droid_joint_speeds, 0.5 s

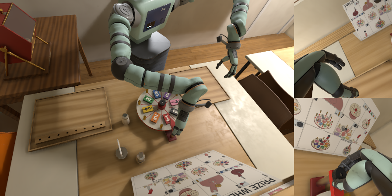R joints 78 57 -59 78 89 -124 146, 639 -355 126, 0 0 -100, 35 -94 0, 24, tips 11 20 105, 18 56 106, 4 57 105. L joints 114 55 -101 98 -107 39 -128, 596 43 192, -9 -28 -96, -94 33 -1, 57, tips 13 -4 104, 18 -74 105, 4 -74 105. Torso joints 163. Base. Camera 685 -635 706, -37 42 -83, 68 73 7

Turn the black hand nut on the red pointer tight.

[-0.02, 0.02, 0.02, 0.04, -0.04, 0.06, -0.09, 0.69, -0.005, -0.034, 0.008, 0.001, 0.027, 0.007, -0.001, 0.014, 0.004, 0.00, 0.00, 0.00, 0.00, 0.00, 0.00, 0.00, 0.28, 0.000, 0.000, 0.000, 0.000, 0.000, 0.000, 0.000, 0.000, 0.000, 0.000, 0.000, 0.000, 0.000]
